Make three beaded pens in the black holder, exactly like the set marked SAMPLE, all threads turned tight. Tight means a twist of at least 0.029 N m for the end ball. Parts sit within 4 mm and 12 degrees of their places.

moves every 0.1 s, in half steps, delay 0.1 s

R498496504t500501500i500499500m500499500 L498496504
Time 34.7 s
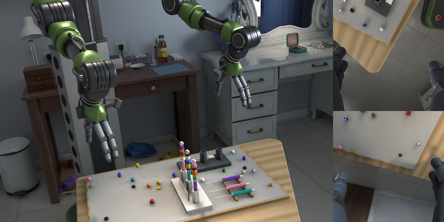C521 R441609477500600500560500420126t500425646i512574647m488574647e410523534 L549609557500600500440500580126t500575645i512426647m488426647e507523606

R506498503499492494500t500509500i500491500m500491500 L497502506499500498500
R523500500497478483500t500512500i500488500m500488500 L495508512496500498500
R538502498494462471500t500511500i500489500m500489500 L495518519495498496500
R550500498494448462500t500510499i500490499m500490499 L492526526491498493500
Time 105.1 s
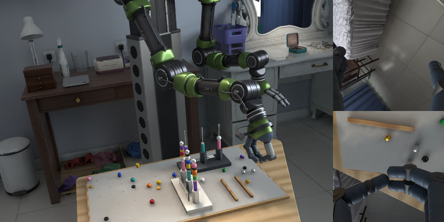C521 R560644502501600499454501589000t500493628i512507629m488506629e493590582 L604648610538576447460565564126t500575645i512426647m488426647e539601698

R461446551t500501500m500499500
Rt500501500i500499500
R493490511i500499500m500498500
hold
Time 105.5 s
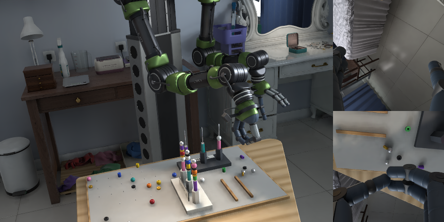C521 R553634511501600500458500591000t500494628i512506629m488505629e487595589 L604648610538576447460565564126t500575645i512426647m488426647e539601698

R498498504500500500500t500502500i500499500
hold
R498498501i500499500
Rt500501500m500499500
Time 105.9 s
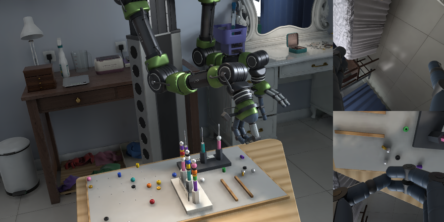C521 R553634512500600500458500591000t500495628i512506630m488504630e487595589 L604648610538576447460565564126t500575645i512426647m488426647e539601698

Ri500499500
R499504503500504500500t500499500
R502520511500514500500t500495500i500504500m500504500
R502540520500530500500t500489501i500510501m500511501
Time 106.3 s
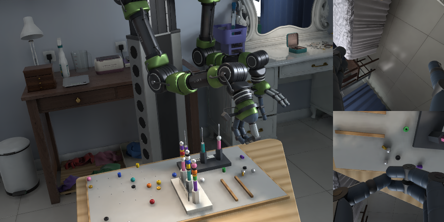C521 R553634512501600500459500591000t500494629i512506630m488505630e487595589 L604648610538576447460565564126t500575645i512426647m488426647e539601698

R506566529500546500500t500486501i500513501m500514501
R506582534500560500500i500511501
R508584533498566501500i500506500
R506576526498566501500
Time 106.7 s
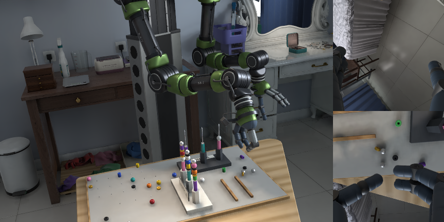C521 R554644516500600501482499598020t500481630i512518631m488517631e488596592 L604648610538576447460565564126t500575645i512426647m488426647e539601698

R504562519498554501500
R502548511498538501500m500501499
hold
R499514503
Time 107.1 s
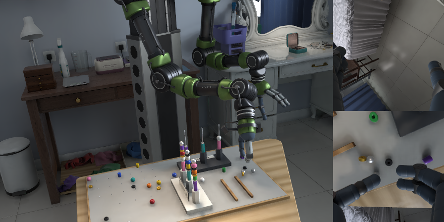C521 R555653518500600500508500600022t500480630i512519631m488519631e490595592 L604648610538576447460565564126t500575645i512426647m488426647e539601698

hold
hold
hold
R498516501
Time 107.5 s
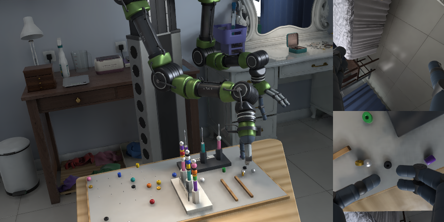C521 R555655519500600500512500599022t500480630i512519631m488519630e491595592 L604648610538576447460565564126t500575645i512426647m488426647e539601698

R498532501
R497540502
R498536501501502497500
R498524501
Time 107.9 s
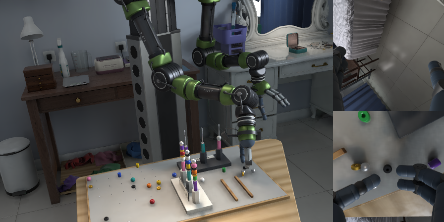C521 R555660519500600500512500599022t500480630i512519631m488519630e491595592 L604648610538576447460565564126t500575645i512426647m488426647e539601698

hold
R498504501500500500500
hold
hold
hold
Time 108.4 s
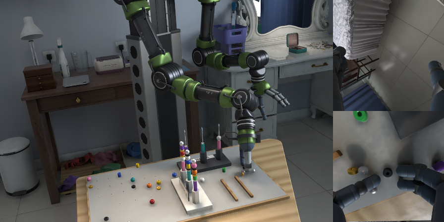C521 R555662519500600500512500599022t500480629i512519631m488519630e491594591 L604648610538576447460565564126t500575645i512426647m488426647e539601698

R498500501
R497498502
Rt500499501
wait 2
Rt500504500i500496500m500496500
Rt500505500i500495500m500495500
Rt500505500i500495500
Rt500505500i500495500m500495500
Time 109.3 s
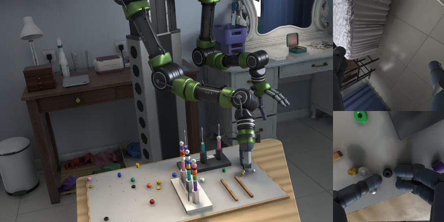C521 R554662519500600500512500599014t500484630i512515631m488515630e491595591 L604648610538576447460565564126t500575645i512426647m488426647e539601698

Rt500505500i500495500m500495500
Rt500505500i500495500m500495500
Rt500505500i500495500m500495500
Rt500501500i500500499m500495500
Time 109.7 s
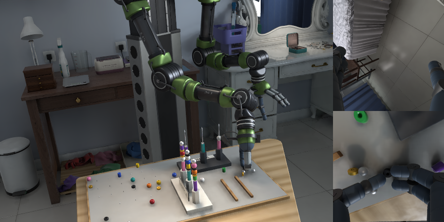C521 R554662519500600500512500599005t500488630i512511631m488510630e491595591 L604648610538576447460565564126t500575645i512426647m488426647e539601698

Rt500499499i500500499m500495500
Rt500501499i500499499m500498500
Rt500503498i500497499m500500499
Rt500505498i500496499m500500499
